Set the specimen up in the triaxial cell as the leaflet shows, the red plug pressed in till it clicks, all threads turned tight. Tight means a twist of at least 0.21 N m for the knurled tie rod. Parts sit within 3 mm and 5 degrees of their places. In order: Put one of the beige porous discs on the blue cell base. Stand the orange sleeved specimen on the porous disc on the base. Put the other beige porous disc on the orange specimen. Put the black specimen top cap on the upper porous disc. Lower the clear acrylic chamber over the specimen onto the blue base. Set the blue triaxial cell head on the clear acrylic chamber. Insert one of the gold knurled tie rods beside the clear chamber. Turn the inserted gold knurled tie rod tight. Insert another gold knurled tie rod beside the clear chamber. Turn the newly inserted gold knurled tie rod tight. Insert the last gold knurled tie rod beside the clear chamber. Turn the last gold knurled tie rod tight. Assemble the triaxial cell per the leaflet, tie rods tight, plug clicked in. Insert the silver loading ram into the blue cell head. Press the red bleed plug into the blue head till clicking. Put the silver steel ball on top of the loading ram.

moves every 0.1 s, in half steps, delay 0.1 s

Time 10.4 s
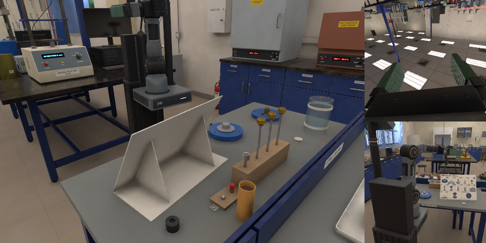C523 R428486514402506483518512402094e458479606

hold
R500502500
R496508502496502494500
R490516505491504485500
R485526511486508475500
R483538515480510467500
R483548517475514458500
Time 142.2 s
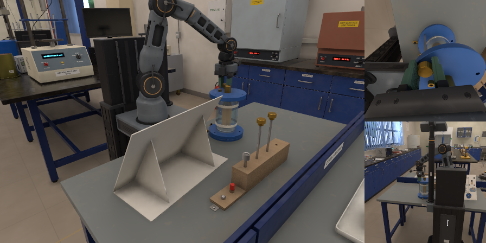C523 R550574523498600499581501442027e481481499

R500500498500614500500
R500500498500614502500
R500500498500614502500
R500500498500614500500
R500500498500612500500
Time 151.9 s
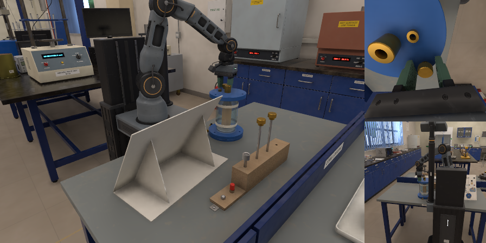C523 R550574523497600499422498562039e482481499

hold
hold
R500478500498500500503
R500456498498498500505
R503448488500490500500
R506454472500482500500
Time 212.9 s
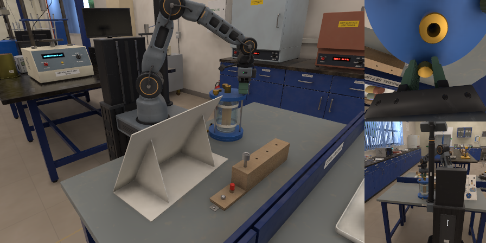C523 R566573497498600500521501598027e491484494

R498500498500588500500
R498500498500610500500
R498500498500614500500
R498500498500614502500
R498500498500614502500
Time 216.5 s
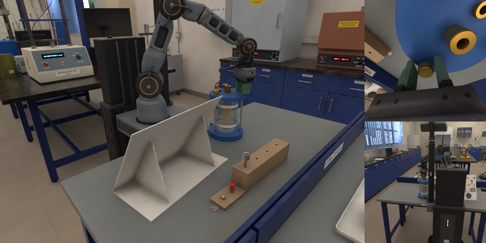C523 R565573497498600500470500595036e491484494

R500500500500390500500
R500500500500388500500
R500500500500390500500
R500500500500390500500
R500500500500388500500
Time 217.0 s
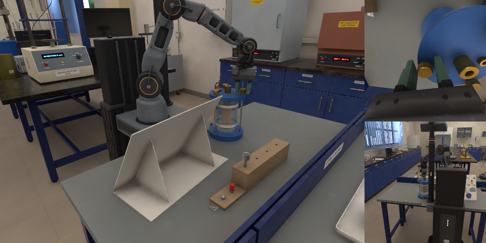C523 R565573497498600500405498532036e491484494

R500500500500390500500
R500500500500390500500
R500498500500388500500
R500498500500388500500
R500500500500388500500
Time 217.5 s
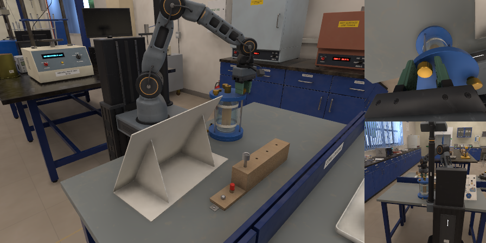C523 R565573497498600499417498444036e491484494

R500500500500390500500
R500500500500388500500
R500500500500388500500
R500500498500390500500
R500500498500388500500
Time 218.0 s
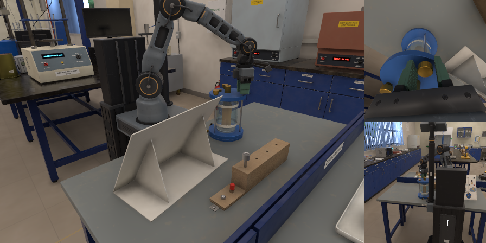C523 R565573497498600499516500401036e491484494

R500500500500388500500
R500500500500388500500
R500500500500388500500
R500500500500390500500
R500500500500388500500
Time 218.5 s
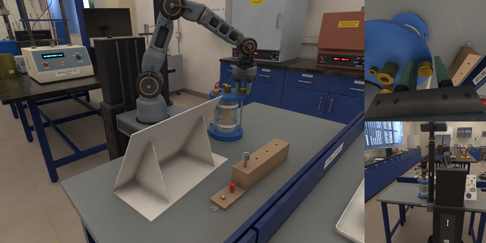C523 R566573497498600500593502463036e491484494

R500500500500390500500
R500500500500390500500
R498500500500388500500
R498500500500388500487
R500498500500388500500
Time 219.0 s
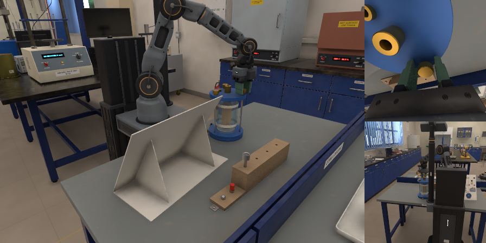C523 R566573497498600500586502552036e491484494

R500498500500394500500
R500500500502434500500
hold
R500500498500498500500
R500500498500508500500
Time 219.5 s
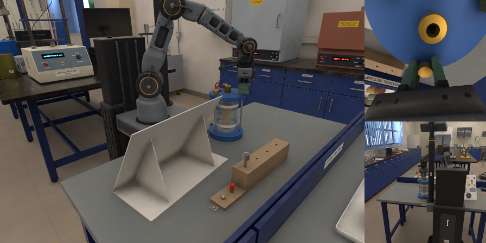C523 R565573497497600500522501598027e491484494

R500500498500546500494
R500500498500586500500
R500500498500608500500
R500500498500612500500
R500500498500612500500
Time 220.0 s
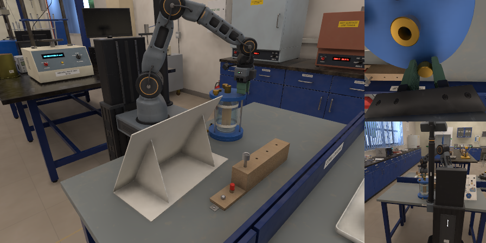C523 R565573497498600500567502574027e491484494

R500500498500612500500
R500500498500612500500
R498500498500614500500
R498500498500612502500
R498500498500612502500
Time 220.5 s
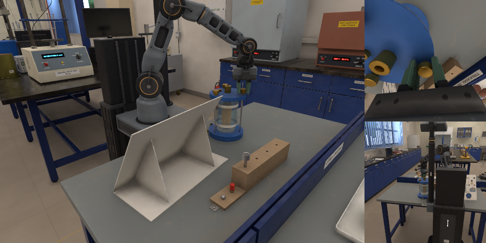C523 R566573497498600500598502480027e491484494

R498500498500612500500
R498500498500612500500
R498500498500614502500
R498500498500614502500
R498500498500612500500
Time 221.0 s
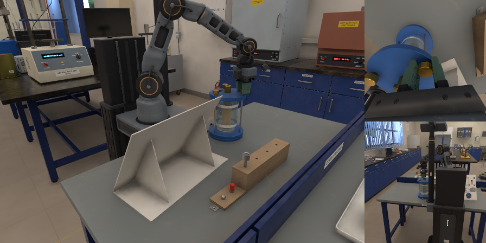C523 R566573497498600500543500410027e491484494

R498500498500610500500
R498500498500612500500
R498500500500614500500
R498500500502612500500
R498500500502612500500
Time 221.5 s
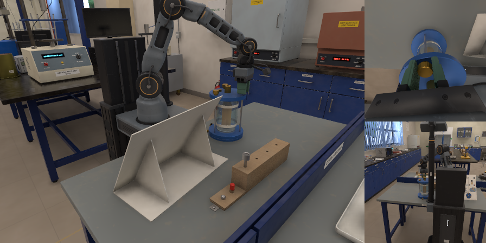C523 R566573497498600499445498417027e491484494

R498500500500610500500
R498500500500612500500
R498500500500610500500
R498500500500610500500
R498500500500614500500
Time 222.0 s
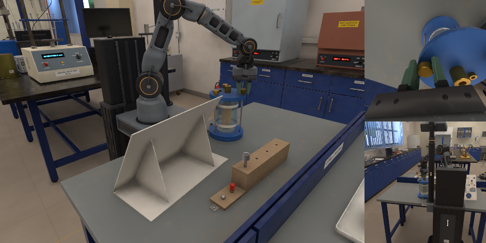C523 R566573497498600500400498504027e491484494

R500500500500614500510
R500500500500610500509
R500500500500604500500
R500500500500566500500
R500500500500526500500
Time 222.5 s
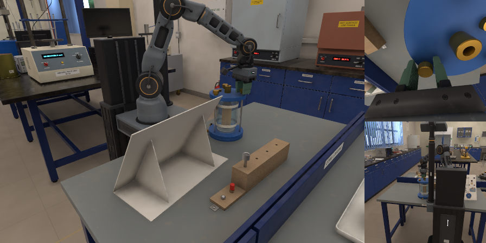C523 R565573497498600499459500591037e491484494

hold
hold
hold
hold
R500500500500454500500
R500500500500408500500
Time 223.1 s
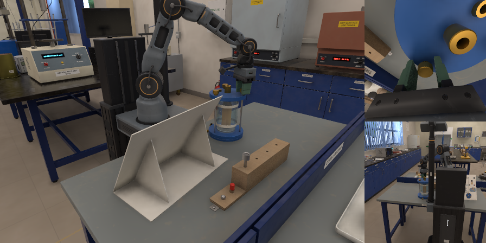C523 R565573497498600499466500594036e491484494

R500500500500390500500
R500500500500388500500
R500500498500390500500
R498500498500390500500
R498500500500388500500
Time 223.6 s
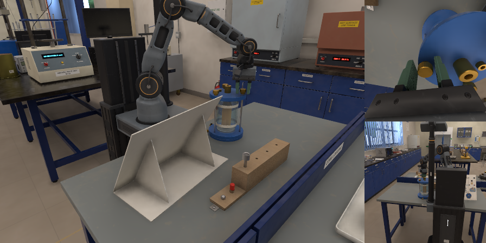C523 R566573497498600499402498522036e491484494

R500500500500388500500
R500500500500388500500
R500500500500390500500
R500500500500388500500
R500500500500388500500
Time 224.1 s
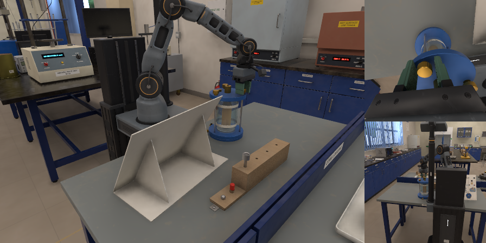C523 R565573497498600500431498428036e491484494

R500500500500388500500
R500500500500388500500
R500500500500388500500
R500500500500390500500
R500500500500388500500
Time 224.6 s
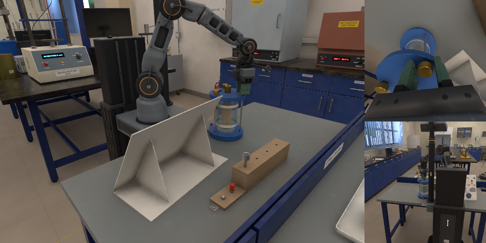C523 R565574497498600500526500403036e491484494

R500500500500388500500
R500500500500388500500
R500498498500388500500
R500498498500388500500
R500500500500388500500
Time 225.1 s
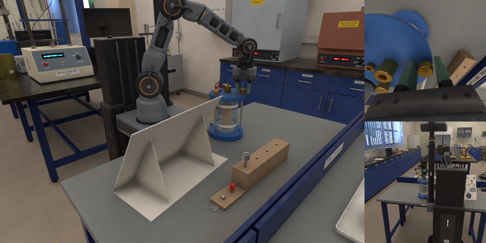C523 R565573497498600500596502472036e491484494

R500500500500388498500
R500500500500388498500
R498500500500388500500
R500500500500390500487
R500500500500390500500
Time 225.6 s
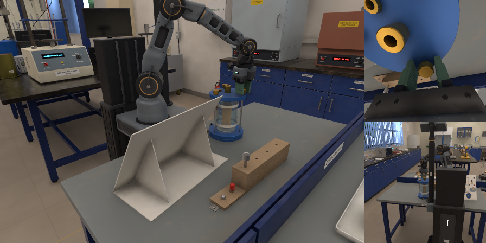C523 R565574497498600500573502568036e491484494

R500500500500396500500
R500500500500434500500
hold
hold
R498500498500508500494
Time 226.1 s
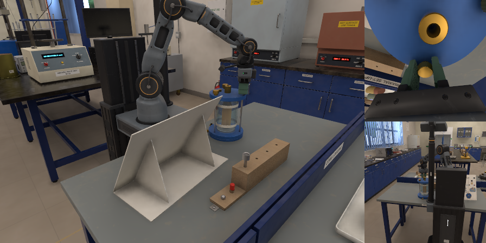C523 R566573497497600500521501598027e491484494

R498500498500546500500
R500500500500586500500
R500500500500608500500
R498500498500612500500
R498500498500614500500
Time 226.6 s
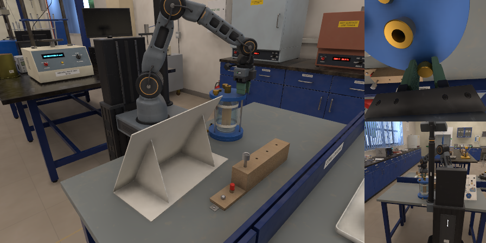C523 R566574497498600500567502574027e491484494

R498500498500612500500
R498500498500612500500
R498500498500612500500
R498500498500612500500
R498500498500612500500
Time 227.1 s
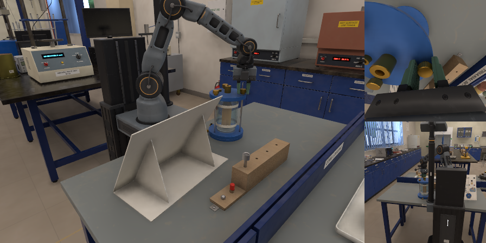C523 R566574497498600500598502480027e491484494

R498500498500612500500
R498500498500612502500
R498500498500612502500
R498500498500612500500
R498500498500612500500
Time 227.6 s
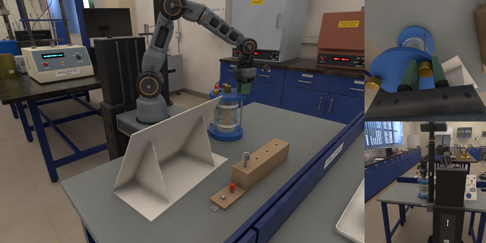C523 R566574497498600500524500403027e491484494

R498500498500612500500
R498500500500610500500
R498500500500610500500
R498500500500612500500
R498500498500610500500
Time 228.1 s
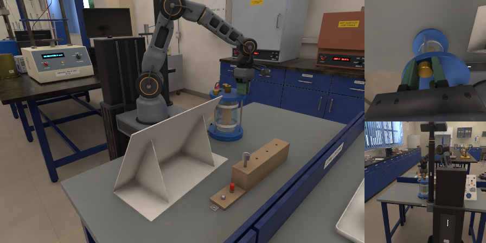C523 R566574497498600499436498423027e491484494

R498500498500610500500
R498500498500612500500
R498500500500614500500
R498500500500612500500
R498500500500612500500
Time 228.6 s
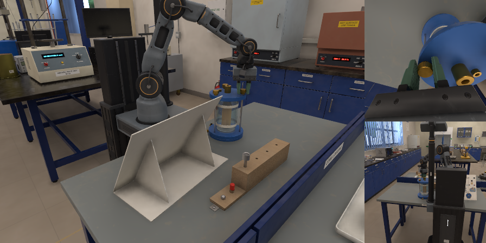C523 R566574497498600499401498515027e491484494

R498500500500612500510
R498500500500612500509
R498500498500604500500
R498500498500566500500
hold
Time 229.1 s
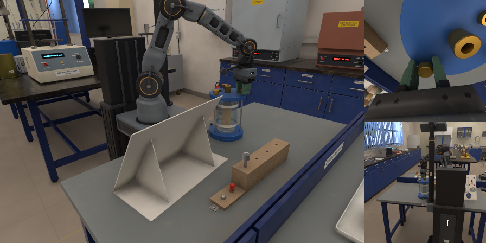C523 R565574497498600499465500594034e491484494

hold
R502500502500500500500
hold
R500500500
hold
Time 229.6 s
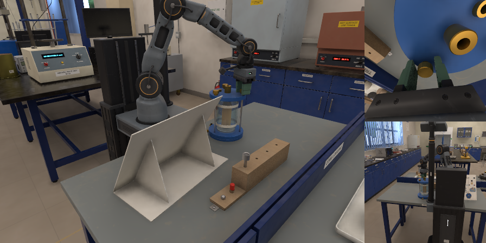C523 R565574497498600499470500595036e491484494

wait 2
R500500500500456500500
R500500500500410500500
R500500500500392500500
R500500500500392500500
R500500500502392500500
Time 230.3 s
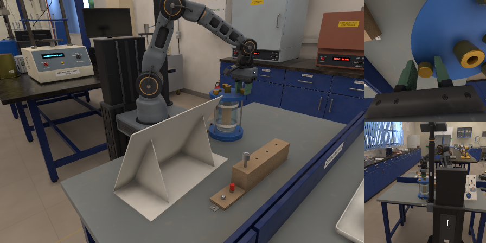C523 R565574497498600499434499575036e491484494

R500500500502392500500
R500500500500392500500
R500498500500390500500
R500498500500392500500
R500500498500390498500
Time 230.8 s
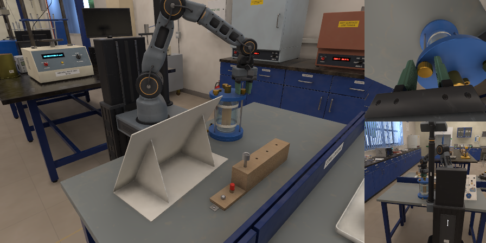C523 R565574497497600500403497475036e491484494

R500500498500390498500
R500500500500392500500
R500500500500394500500
R500500500500392500500
R498500500500390500500
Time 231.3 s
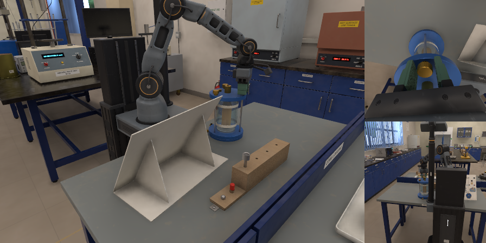C523 R566574497498600500469499405036e491484494

R500500500500392500500
R500500500500392500500
R500500500500392500500
R500500500500390500500
R500500500500390500500
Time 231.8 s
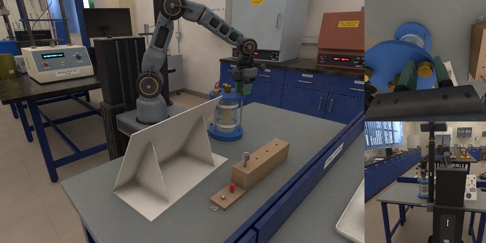C523 R565574497498600500563502423036e491484494

R500500500500390498500
R500500500500390498500
R500500500500392500500
R500500500500392500500
R500500500500392500500
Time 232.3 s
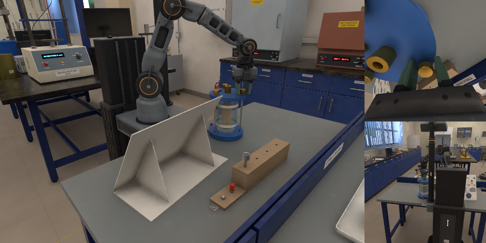C523 R565574497498600500599502512036e491484494

R498498498500390498464
R500498500500392500500
R500500500500398500500
R500502500500436500500
hold
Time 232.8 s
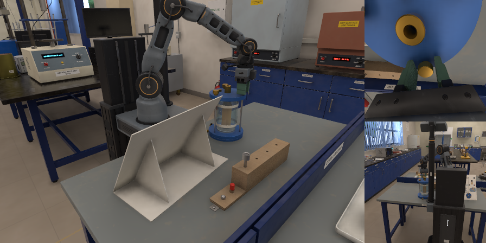C523 R565574497497600500544501590033e491484494

R498498498500496500500
R498498498500506500500
R498498498500546500500
R498500500500588500500
R498500500500608500500
